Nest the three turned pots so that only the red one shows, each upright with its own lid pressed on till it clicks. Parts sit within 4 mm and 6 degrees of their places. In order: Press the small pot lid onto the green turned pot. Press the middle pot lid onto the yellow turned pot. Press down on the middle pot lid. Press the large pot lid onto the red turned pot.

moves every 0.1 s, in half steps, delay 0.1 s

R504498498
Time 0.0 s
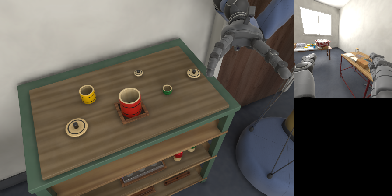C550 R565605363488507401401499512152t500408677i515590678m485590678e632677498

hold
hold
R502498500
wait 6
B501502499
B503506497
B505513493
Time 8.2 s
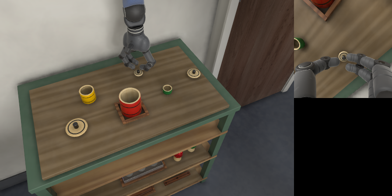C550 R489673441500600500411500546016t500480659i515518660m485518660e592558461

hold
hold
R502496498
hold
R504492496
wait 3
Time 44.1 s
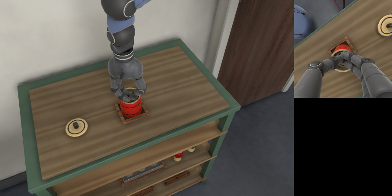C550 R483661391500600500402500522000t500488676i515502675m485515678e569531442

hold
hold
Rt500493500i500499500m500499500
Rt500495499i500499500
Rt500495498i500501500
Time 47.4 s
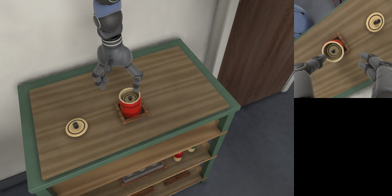C550 R474653398501600500402500522099t500439677i515561678m485560678e567529439

R488496510
R492496506e494498492
R496496502
hold
hold
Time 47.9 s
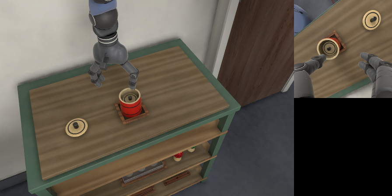C550 R471653400500600500402500522100t500438677i515561678m485560678e566528438

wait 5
R504498498
R504502498
R504506498
R504508498
R504508498
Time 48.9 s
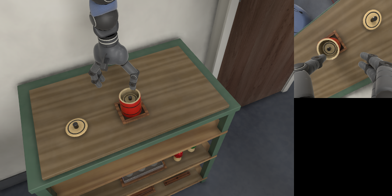C550 R472654400500600500402500522100t500438677i515561678m485560678e566529438

R504508498
R502508496
R502508496
R502508498
R502508498
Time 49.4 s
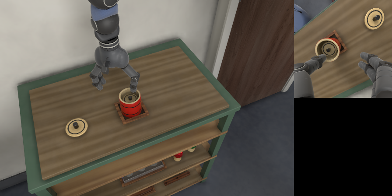C550 R472657400500600500402500522100t500438677i515561678m485560678e566531438

R502508498
R502508498
R502508498
R502508496
R502508496
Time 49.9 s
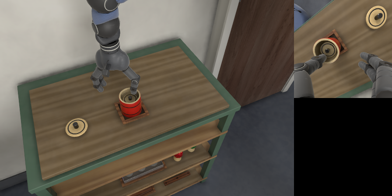C550 R472661400500600500402500522100t500438677i515561678m485560678e565533438

R502508498
R502508498
R502508498
R502506498
R502496498
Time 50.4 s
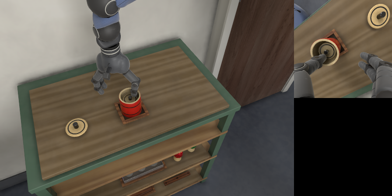C550 R472663400500600500402500522100t500438677i515561678m485560678e565534438

hold
hold
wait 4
R502498498
R502500498
hold
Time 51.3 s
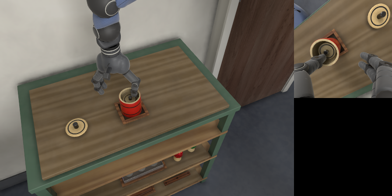C550 R472663400500600500402500522100t500438677i515561678m485560678e565534438

hold
hold
R502500498
hold
Rt500501500
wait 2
R500500496
R500500494
hold
R500500494
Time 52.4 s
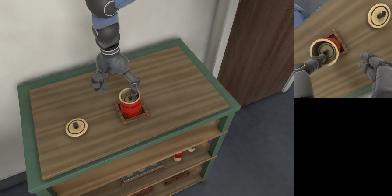C550 R472663400501600500402501522101t500437676i515561678m485560678e564535437

hold
hold
Rt500502501
hold
hold
R502500496
Rt500502500
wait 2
Rt500503500
R502500494
hold
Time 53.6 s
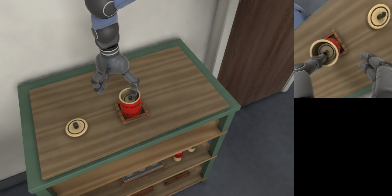C550 R472663399501600500402501522100t500438677i515561678m485560678e564535437

R500500494
Rt500502500
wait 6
R502494496t500501500
R502486496
R502472496
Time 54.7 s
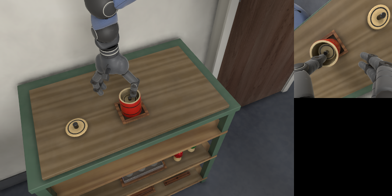C550 R472663399501600500402501522099t500439677i515561678m485560678e564534437

R502458498t500499500
R502452498
R502456498
R502468496
R502478496e498490496
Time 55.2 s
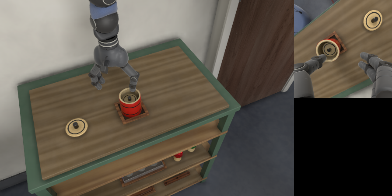C550 R472654399500600500402500522100t500438677i515561678m485560678e566530438

R502486498
hold
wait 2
R502498498
hold
hold
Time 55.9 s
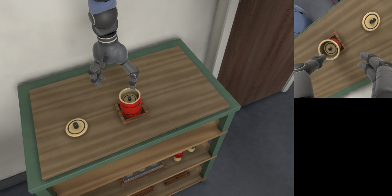C550 R472652399500600500402500522100t500438677i515561678m485560678e566528438

hold
R500490496500502502500t500508500i500492500m500492500
R496482494498502502500t500512500i500488500m500488500
R488480488494502506500i500488500m500488500
R478486480492504512500t500507500i500488500m500488500
R466498472488506518500t500508500i500488500m500488500
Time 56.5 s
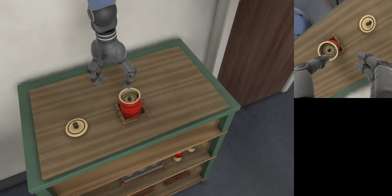C550 R469649397496600497403497524075t500450677i515548678m485547678e568528440

R454506466482508520500t500511500i500488500m500488500
R444512460480508524500t500512500i500488500m500488500
R440518458478508528500t500512500i500488500m500488500e518548524
R440518456478510530500t500512500i500488500m500488500e518552522
R440518456476510530500t500512500i500488500m500489500e518556522
